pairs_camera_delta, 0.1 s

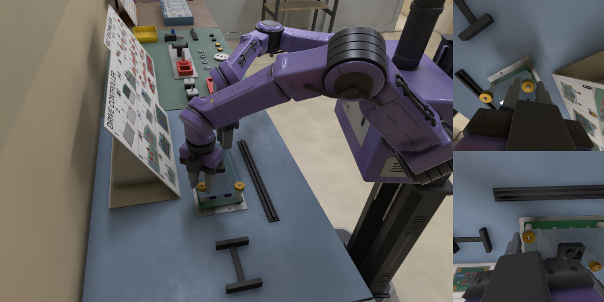R -7 -30 1006, -2 77 64, 37 60 -71, 34. L -63 87 864, -3 77 64, -90 -30 32, 34. Base. Camera 696, 3 -77 -64

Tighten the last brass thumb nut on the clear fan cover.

R: position x=+0 y=+0 z=+0 rotation rx=+0.3 ry=-11.2 rz=-9.3 | L: position x=+0 y=+0 z=-1 rotation rx=+0.3 ry=-11.3 rz=-9.5 | base forward=+0 left=+0 turn_left=+0.0
